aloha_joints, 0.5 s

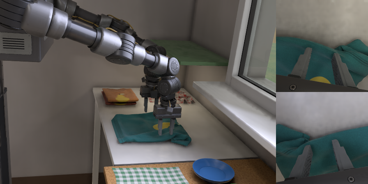R joints 72 -14 -121 17 -63 17 35, 632 -67 787, 3 0 -100, -99 -10 -3, 39. L joints 71 13 -95 53 -70 -10 45, 606 180 789, 3 1 -100, 99 10 3, 39. Torso joints 794. Base. Camera 316 -1285 1386, 14 94 -32, 99 -12 8
[1.238, 0.222, -1.666, 0.920, -1.222, -0.180, 0.784, 0.36, 1.259, -0.253, -2.105, 0.293, -1.102, 0.302, 0.608, 0.35, 0.794, 0.000, 0.000, 0.000]

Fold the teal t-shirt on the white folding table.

[1.233, 0.217, -1.669, 0.910, -1.214, -0.178, 0.777, 0.36, 1.252, -0.261, -2.147, 0.286, -1.082, 0.334, 0.629, 0.35, 0.795, 0.000, 0.000, 0.000]
